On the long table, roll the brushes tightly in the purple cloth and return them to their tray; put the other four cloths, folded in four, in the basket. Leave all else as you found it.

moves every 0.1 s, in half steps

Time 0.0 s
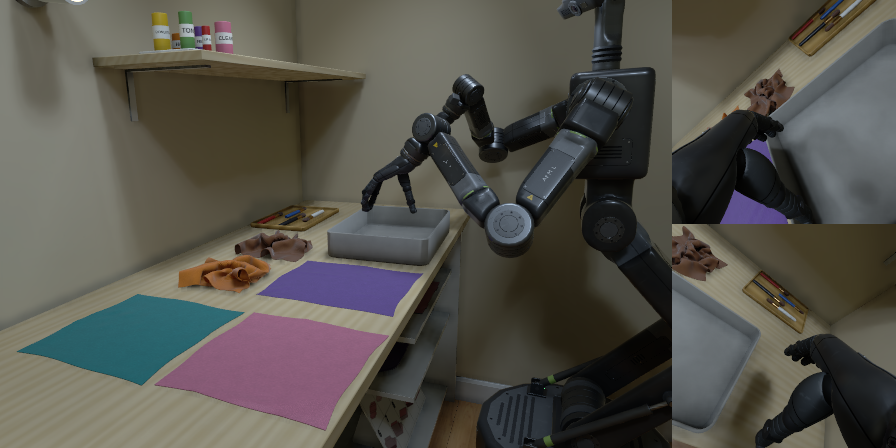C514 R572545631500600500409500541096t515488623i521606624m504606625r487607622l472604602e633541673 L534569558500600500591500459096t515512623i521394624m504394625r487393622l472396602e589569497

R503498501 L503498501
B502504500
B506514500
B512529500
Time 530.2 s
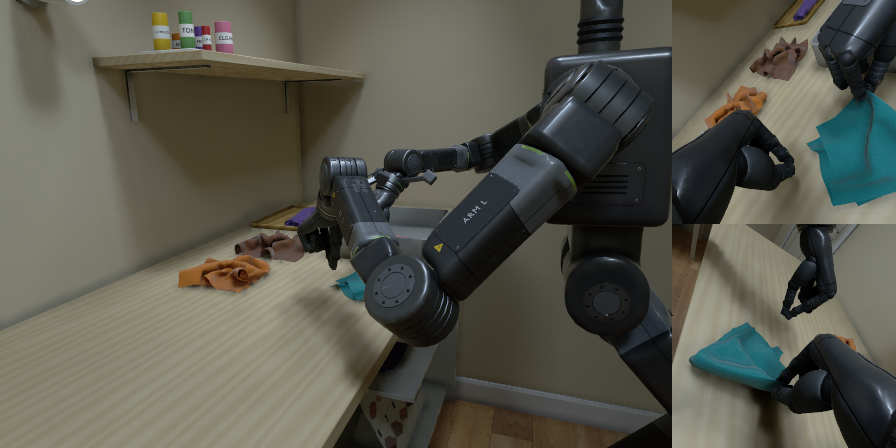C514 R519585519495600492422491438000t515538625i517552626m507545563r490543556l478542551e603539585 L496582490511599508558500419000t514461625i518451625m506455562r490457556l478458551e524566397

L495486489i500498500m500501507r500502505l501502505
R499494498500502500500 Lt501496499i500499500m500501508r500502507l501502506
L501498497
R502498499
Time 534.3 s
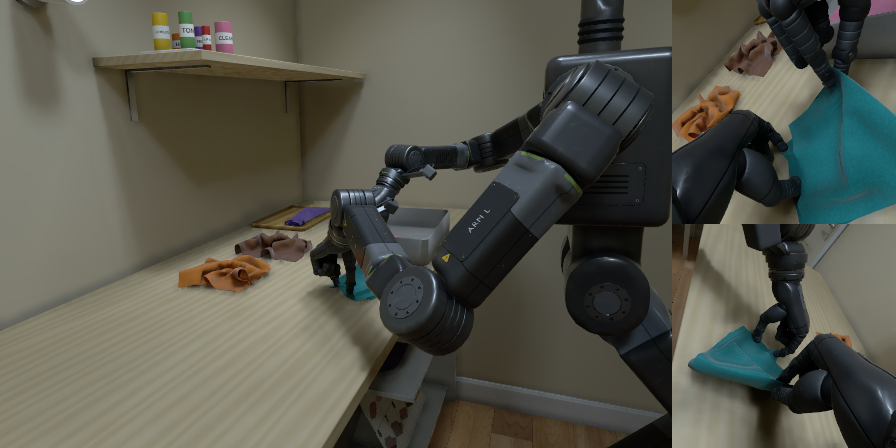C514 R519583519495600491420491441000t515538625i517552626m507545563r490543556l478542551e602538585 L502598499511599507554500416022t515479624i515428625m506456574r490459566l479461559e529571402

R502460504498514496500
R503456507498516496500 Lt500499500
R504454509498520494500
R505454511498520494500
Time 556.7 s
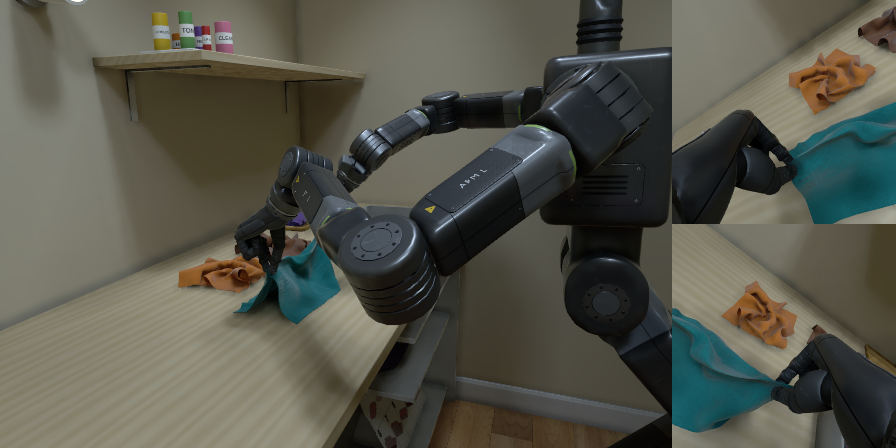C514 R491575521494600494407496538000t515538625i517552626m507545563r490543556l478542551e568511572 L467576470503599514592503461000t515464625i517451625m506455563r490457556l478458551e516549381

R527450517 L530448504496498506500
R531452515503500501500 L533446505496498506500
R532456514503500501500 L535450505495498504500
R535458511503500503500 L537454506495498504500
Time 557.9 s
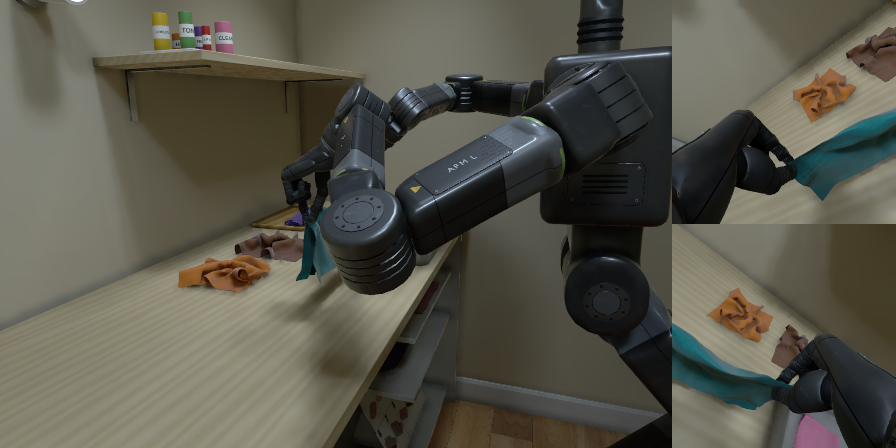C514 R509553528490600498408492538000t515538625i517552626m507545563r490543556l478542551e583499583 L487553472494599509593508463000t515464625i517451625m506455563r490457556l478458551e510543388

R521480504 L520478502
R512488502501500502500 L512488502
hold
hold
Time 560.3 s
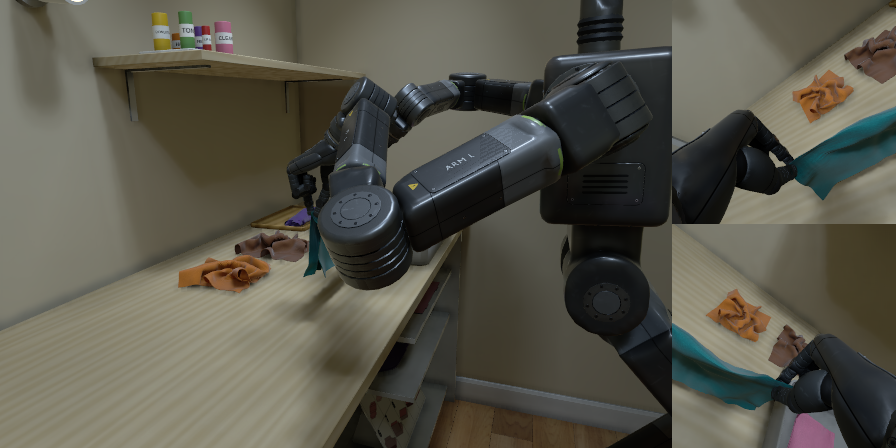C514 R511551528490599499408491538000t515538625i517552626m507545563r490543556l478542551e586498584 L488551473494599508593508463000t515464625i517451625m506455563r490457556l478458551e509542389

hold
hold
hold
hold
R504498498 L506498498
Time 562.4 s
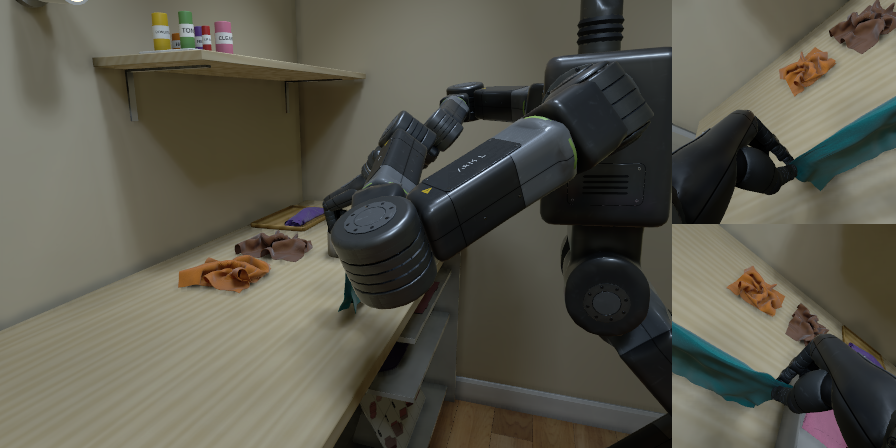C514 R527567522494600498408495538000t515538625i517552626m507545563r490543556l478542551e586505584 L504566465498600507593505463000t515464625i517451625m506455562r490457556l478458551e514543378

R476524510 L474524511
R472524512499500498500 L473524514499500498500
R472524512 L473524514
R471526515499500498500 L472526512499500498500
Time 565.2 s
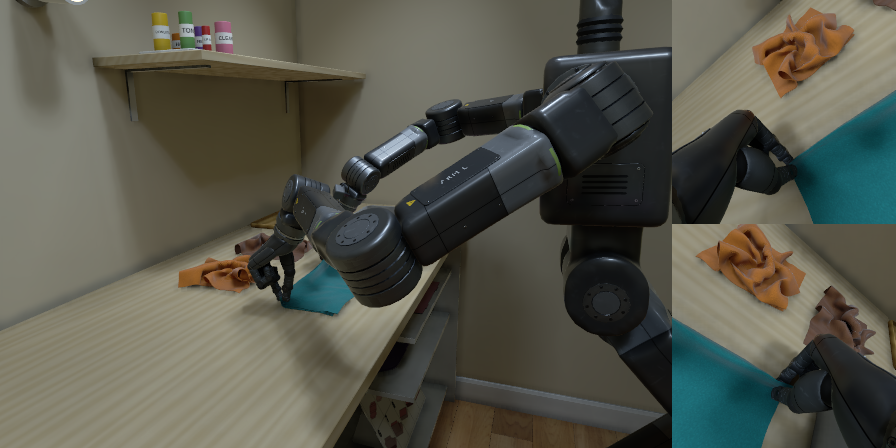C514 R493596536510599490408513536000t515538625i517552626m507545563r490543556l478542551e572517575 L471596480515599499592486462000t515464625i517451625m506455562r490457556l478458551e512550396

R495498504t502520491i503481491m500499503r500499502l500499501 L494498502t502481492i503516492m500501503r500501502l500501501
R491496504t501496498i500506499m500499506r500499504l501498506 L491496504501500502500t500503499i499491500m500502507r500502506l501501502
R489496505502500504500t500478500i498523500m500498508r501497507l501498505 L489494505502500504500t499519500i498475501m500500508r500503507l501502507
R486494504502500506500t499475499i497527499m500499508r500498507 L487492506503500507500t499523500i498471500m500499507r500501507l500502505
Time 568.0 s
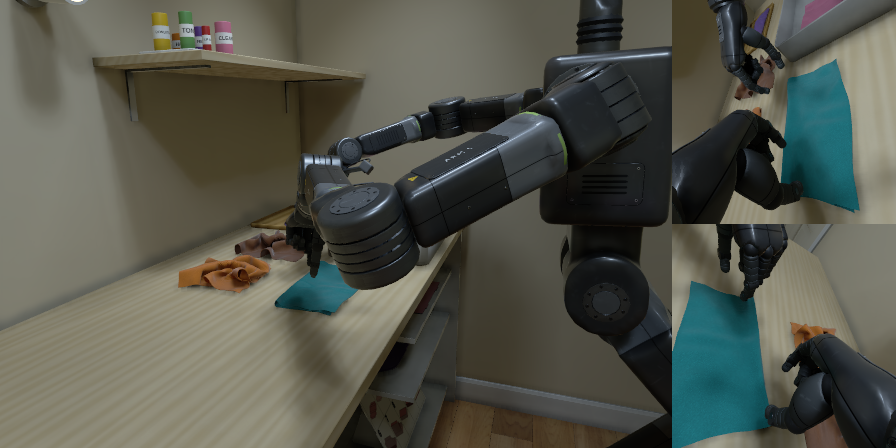C514 R488582529502600497424500435031t515515624i515579625m507544574r490540566l479539559e573515576 L488582484489599499514501401031t515485624i515422625m507457574r490460566l479461559e510540384

R495502467500466500500 L536500517500532504500
R492504462500468500500 L537502525500530504500
R490506456501470502500e467512469 L537506530500528504500e491500526
R491508454501472502500 L537508534500526504500
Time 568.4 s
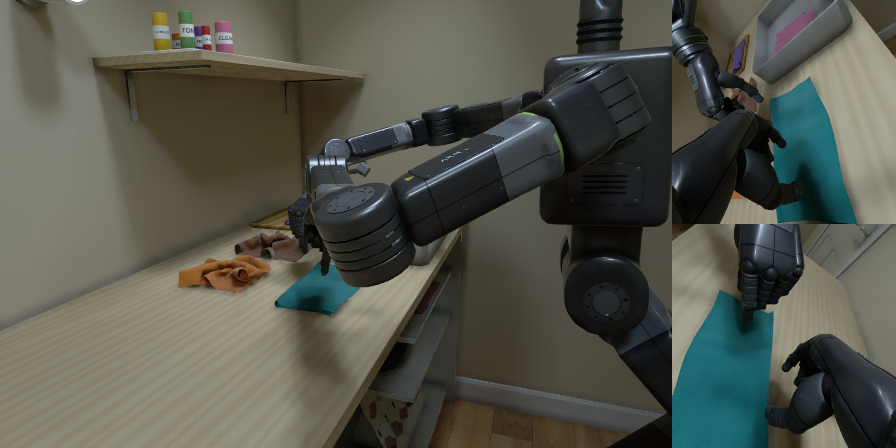C514 R486584521502600498440500420031t515515624i515579625m507544574r490540566l479539559e568519571 L495583489485599502492500400031t515485624i515422625m507457574r490460566l479461559e509540388

R490506456503474501500 L537508534500526504500
R492508457500474500500 L537508534502524504500
R491506460501476502500 L533508531502524504500
R492506462501476502500 L533508531502522504500
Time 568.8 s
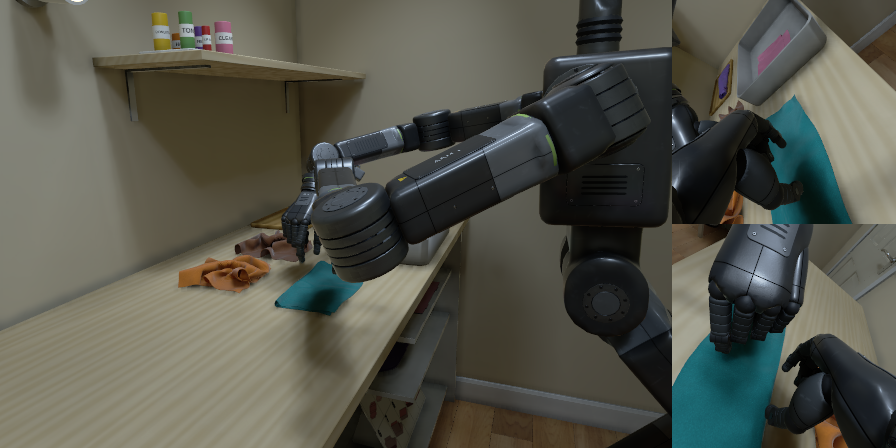C514 R484585514502600499454500411031t515515624i515579625m507544574r490540566l479539559e561522564 L501585495483599504477500403031t515485624i515422625m507457574r490460566l479461559e508542394

R493504464501478502500 L530506529502520504500
R496502476500486500500 L521504517501514502500
hold
R502498499 L503498501
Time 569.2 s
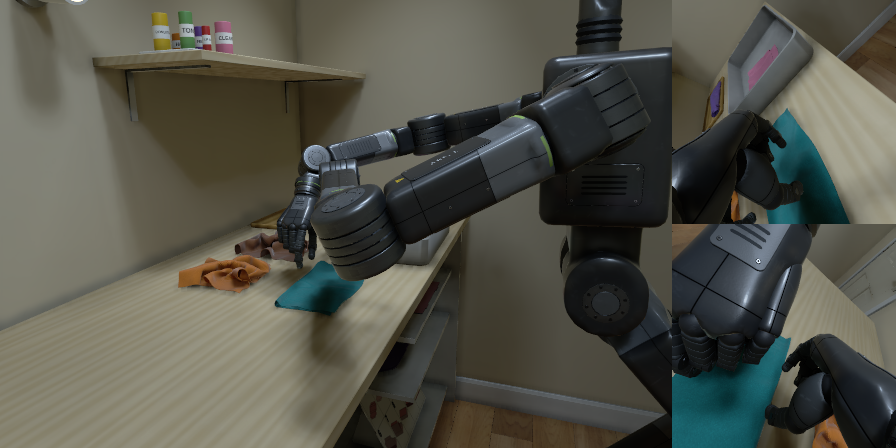C514 R482586508502600499466500406031t515515624i515579625m507544574r490540566l479539559e558523559 L505586500482598507465500406031t515485624i515422625m507457574r490460566l479461559e508542398

hold
hold
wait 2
L500500500
hold
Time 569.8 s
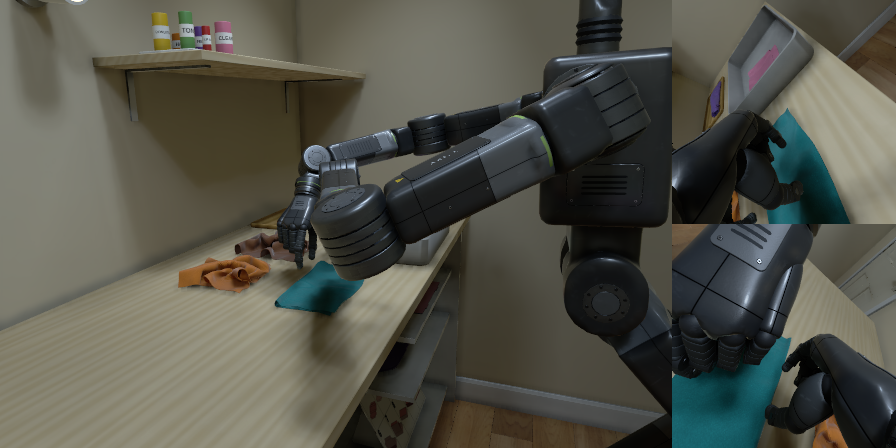C514 R482586508502600499466500406031t515515624i515579625m507544574r490540566l479539559e558523559 L505586500482598507466500406031t515485624i515422625m507457574r490460566l479461559e508542398

hold
hold
R499518503 L497518499501500502500
R497540503500502500500 L494538501502502504500
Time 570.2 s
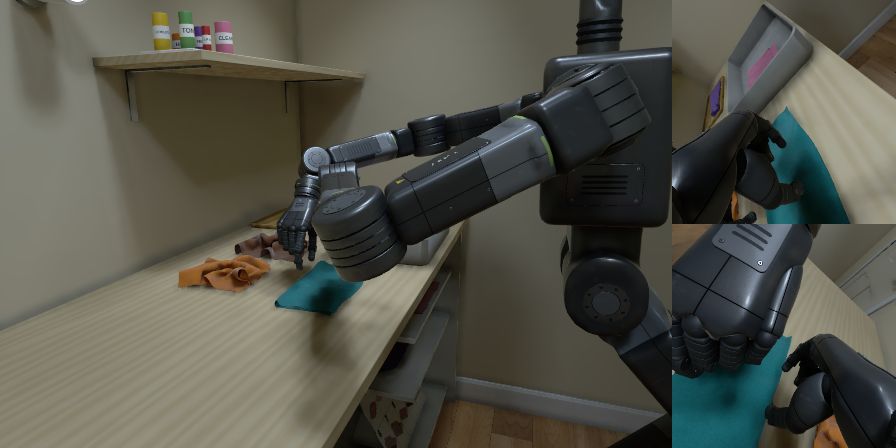C514 R482587508501600499465500406031t515515624i515579625m507544574r490540566l479539559e558524559 L505587500482598507466500406031t515485624i515422625m507457574r490460566l479461559e508543398

R498548501 L496548500
R500538500e497516488 L498538501
R502528499 L502530499
R503520501 L502522499
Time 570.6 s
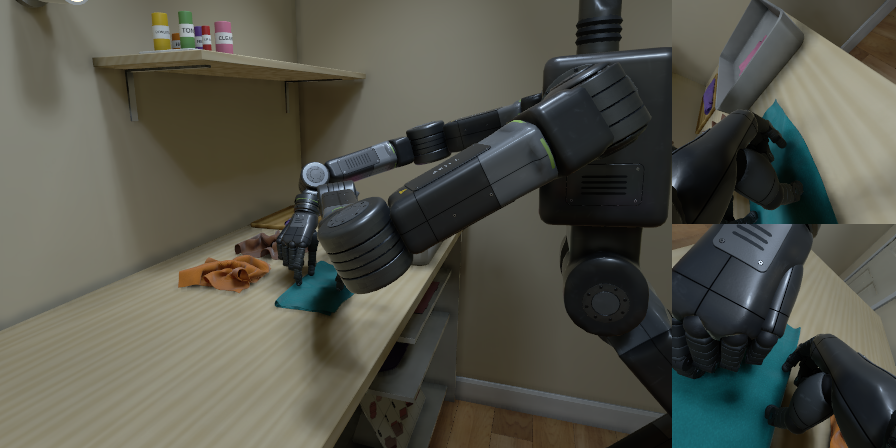C514 R482597509502600499465500406031t515515624i515579625m507544574r490540566l479539559e557528556 L504597500481598508465500406031t515485624i515422625m507457574r490460566l479461559e510547398

R503518501 L502518499
R502514499 L503512501
R502508499
Ri500501501
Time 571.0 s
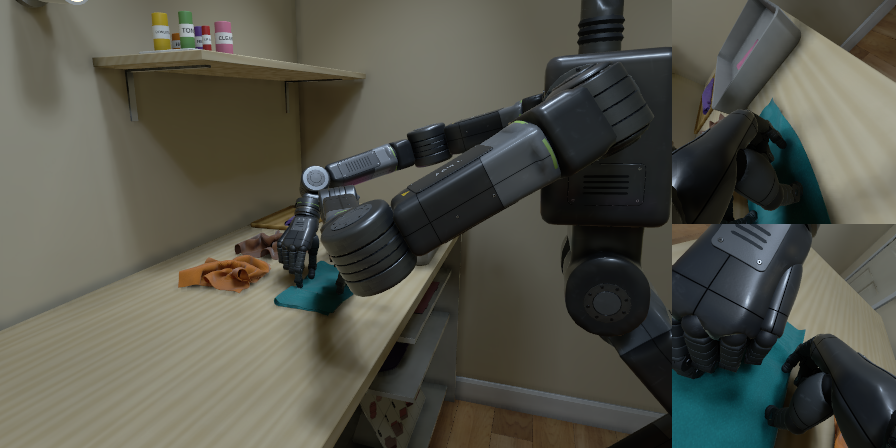C514 R482598508501600499465500406031t515515624i515577625m507544574r490540566l479539559e557530555 L504598500480598508465500406032t514486624i515422625m507457574r490460566l479461559e510548398

L500506500
Lt501498500
Rt500501500i499503500
hold
Rt500505500i500495500 Lt501495500i500504500
Ri500495500
Lt501495500i500505500
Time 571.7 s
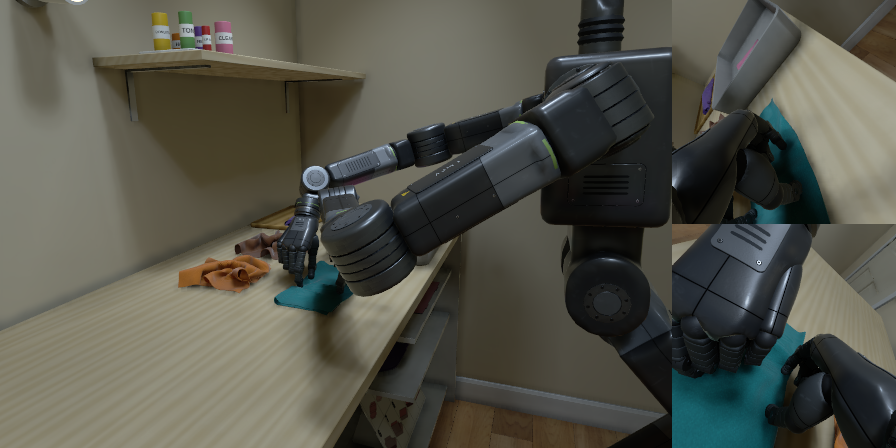C514 R481598508501600499465500406028t515516624i515574625m507544574r490540566l479539559e557530555 L504598501480598508465500406029t514484624i515425625m507457574r490460566l479461559e510548398

Rt500505500i500495500 Lt501495500i500505500
Ri500495500 Li500505500
Ri500495500 Lt501496500i500505500
Rt500505500i500495500 Lt501495500i500505500
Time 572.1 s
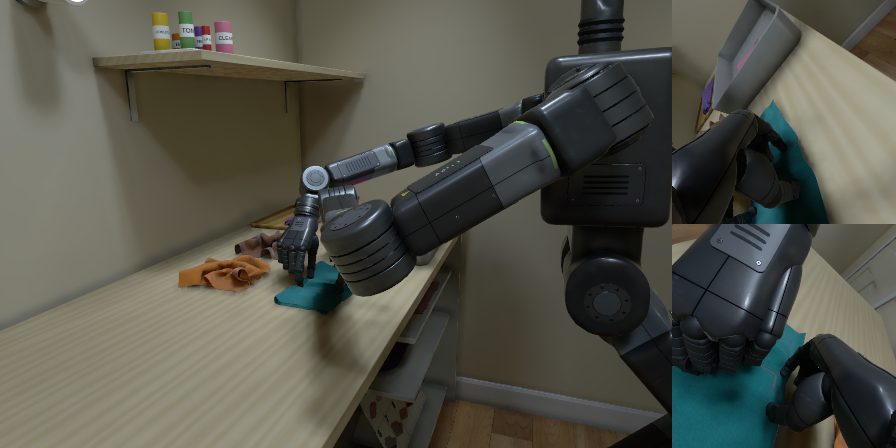C514 R481598508501600499465500406024t515518624i515570625m507544574r490540566l479539559e557530555 L504598501480598508465501406024t514482624i514428625m507457574r490460566l479461559e510548399

Ri500494500 Li500505500
Rt500505500i500494500 Li501506500
Rt500505500i501493500 L501506497t502495500i501506500
Rt500506500i501493500 Lt501495500i501506500
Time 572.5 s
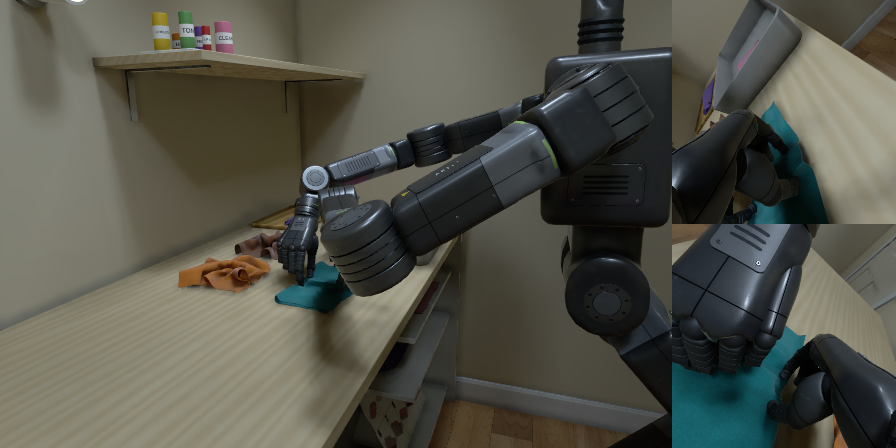C514 R481598508501600499465499406018t515521625i515566626m507544574r490540566l479539559e557530555 L504598501480598508465501406018t514478624i515433626m507457574r490460566l479461559e510548398

Rt500506500i501492500 Lt501495500i501506500
Rt500506500i501492499 Lt501495500i501507500
Rt500506500i501491499 Lt501495500i501507500
R503508503502500499500t500506499i501491499 Lt501495500i501508499
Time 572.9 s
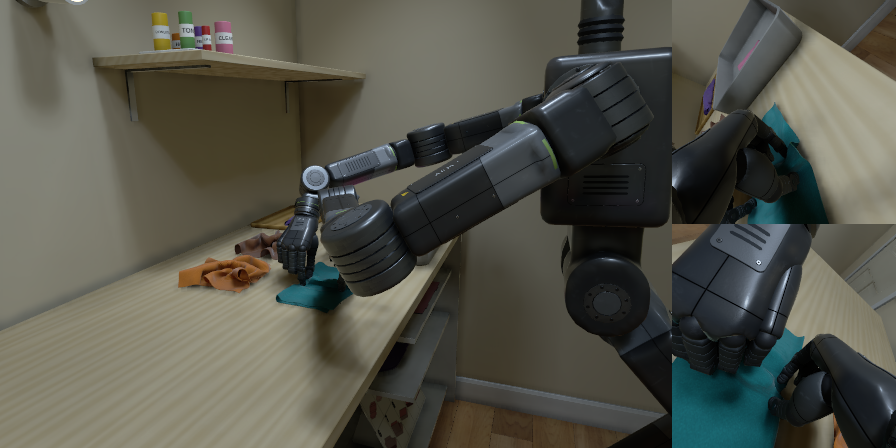C514 R481598509501600499465500406010t515526625i516558626m507544574r490540566l479539559e557530555 L504598501481598509465501406011t514473624i515438626m507457574r490460566l479461559e510548398

Rt500507500 Lt501495500i501508499
Rt500507500i501493499 Lt501495500i501508499
Rt500506500i501493499 Lt501494500
Rt500502499i501494498 Lt501494499i501507499
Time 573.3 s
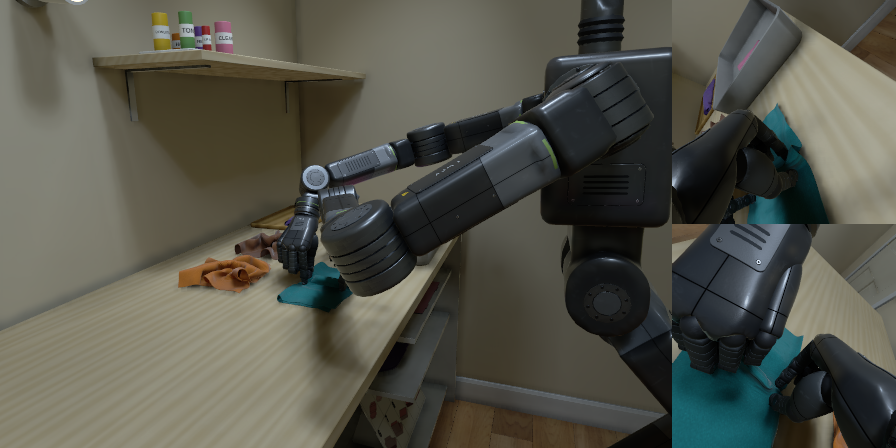C514 R481598509501600500465500407004t515529625i516553626m507544574r490540566l479539559e557530555 L504598501481598508465501406005t514470625i516444626m507457574r490460566l479461559e510548398

Rt500505499i500497499 Lt501493500i501507499
Rt501517496i502489496m500500499r500500499l500500499 Lt501494500i501507499
Rt502527491i504481490m500500497r500500497l500500497 Lt500494500i500502499
Rt503533487i505475486 Lt500496499i500502499
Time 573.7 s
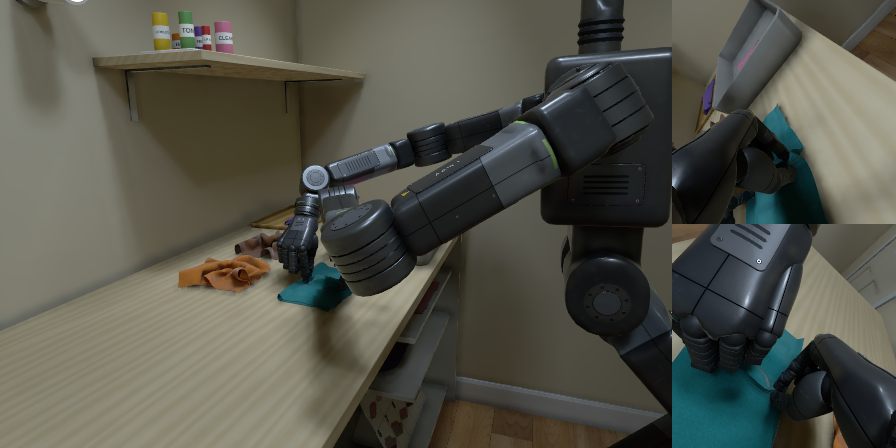C514 R481598509501600500465500406000t515533625i517547624m507544572r490540564l479539557e557529555 L504598501481598508465501406000t514465625i516445626m507457574r490460566l479461559e510548398

Rt503532487i505474485m500500497r500500497l501501497 Lt502487495i503514495m500500499r500500498l500500499
Rm500500497r500500497 Lt503477491i504525490m500500497r500500497l500500497
Rm500500497l501501498 Lt504471487i506532484r500500497
Rm500500497r500500497l500500498 Lm500500497r500500497l501499497
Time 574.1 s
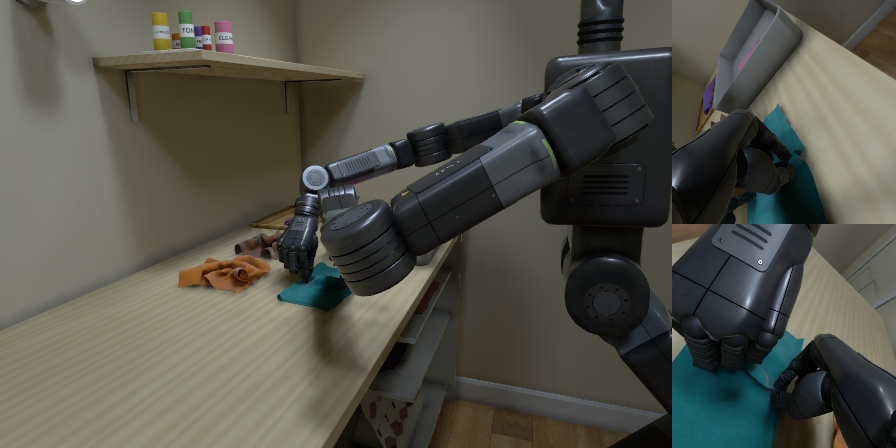C514 R481598509501600500465500406000t515534625i518548625m507544568r490540561l479540555e557530555 L504598501480598508465501406000t514463624i517448626m507456571r490460563l479461557e510548398

Rm500500497l500500498 Lm500500497r500500497
Rm500500497r500501497l500500498 Lm500500497r500500497l501499498
Rm500500497l500501498 Lm500500497r500500497l500500498
Rm500500497r500501498 Lm500500497l500500498
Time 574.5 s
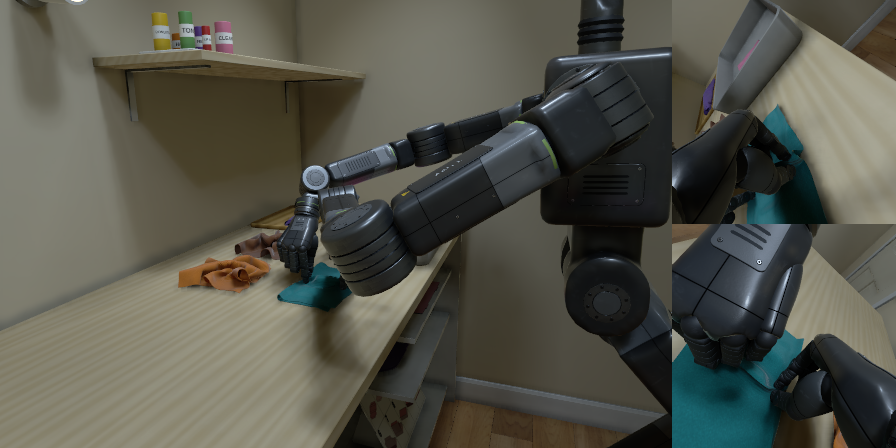C514 R481598509501600500465500406000t515534625i517548625m507544565r490541558l478541552e557530555 L504598501481598508465501406000t514463624i517448626m507456567r490460560l479460554e510548398

Rm500501498r500501499l500501499 Lm500500497r500499497l500500498
Rr500501499 Lm500500497l500499498
R504506498 L500504496
R504492498r499501499 L500492496m500499498r500499499l500499499
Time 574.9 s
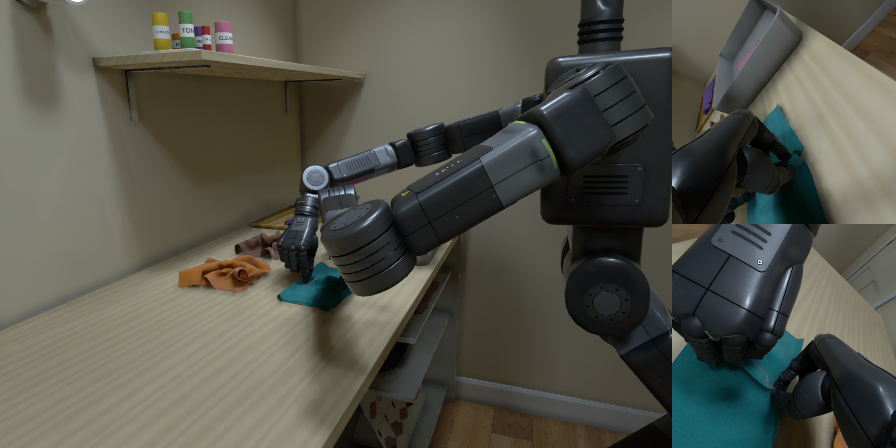C514 R482598509501600500465500406000t515534625i517548625m507545563r490542557l478542551e557530555 L504598501481598508465501406000t514463624i517448626m507456564r490459557l479459552e510548398

R504478498 L501478497
R502462499r500501499 L504464498498500501500m500499499r499499499
R502454499r500501499 L504454498r499499499
R504450500 L504450498
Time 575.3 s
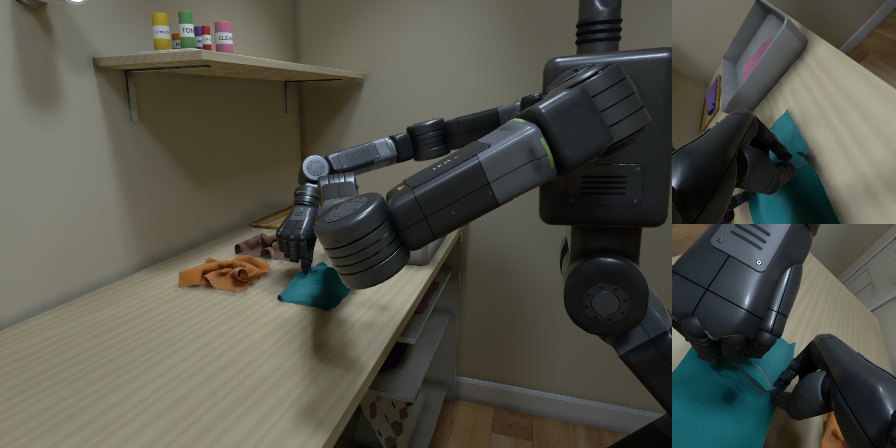C514 R481591509501600500465500406000t515534625i517548625m507545563r490543556l478542551e557526557 L504591500480598507465500406000t514463624i517448626m507455563r490458556l478458551e509545398

R504448500 L503448501r500499499
R504444500e501466513 L504446500e486470502
R504442500e503464512 L504442500
R507440501e503464512 L505440502
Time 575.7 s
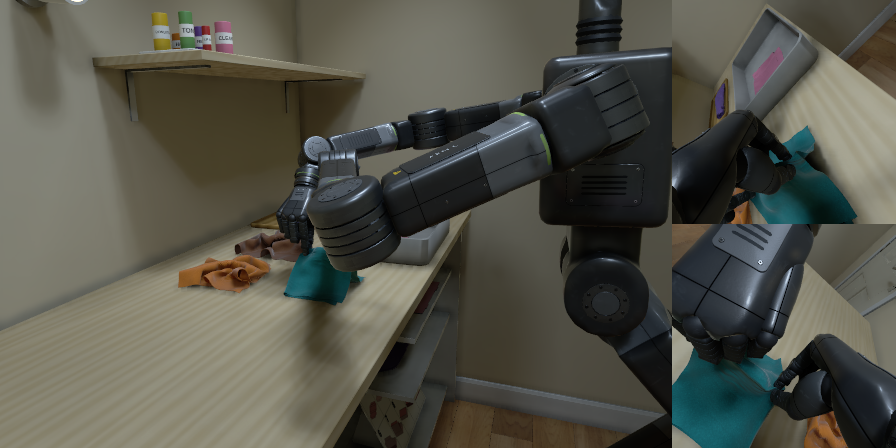C514 R482580509501600500465500406000t515534625i517548625m507545563r490543556l478542551e558520560 L504580501480598507465500406000t514463624i517448626m507455563r490457556l478458551e506540398

R507438501 L507438501
R508438503500502500500 L508438503500502500500
R508440503 L508442503
R509444505 L509446507
